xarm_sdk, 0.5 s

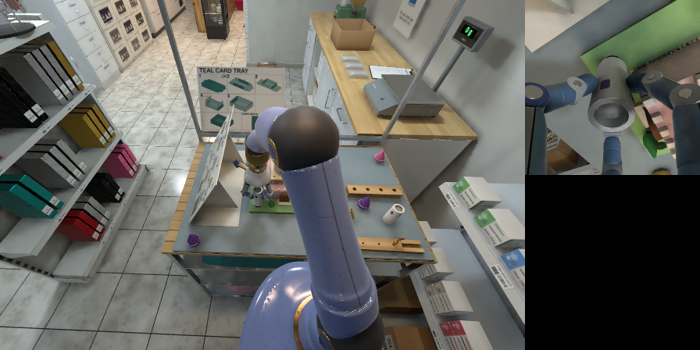R 475 186 100, -1 1 -100, 51 -86 -2, 32, tips 0 -25 145, 21 11 146, -21 12 146. Base. Camera 17 154 757, 64 2 -77, 3 -100 0
arm.set_servo_cartesian([475.2, 185.9, 100.0, -179.1, -0.1, 30.4])
arm.set_gripper_position(193)
arm.move_thumb(0.0, -24.8, 145.4)
arm.move_index(20.6, 11.2, 145.8)
arm.move_middle(-21.0, 11.9, 145.5)
base.move(0.0, 0.0, 0.0)

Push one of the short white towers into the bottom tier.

arm.set_servo_cartesian([475.9, 187.3, 87.7, -179.2, -0.2, 30.4])
arm.set_gripper_position(106)
arm.move_thumb(0.0, -14.2, 141.1)
arm.move_index(6.9, 3.9, 139.8)
arm.move_middle(-7.9, 3.2, 139.4)
base.move(0.0, 0.1, 0.0)
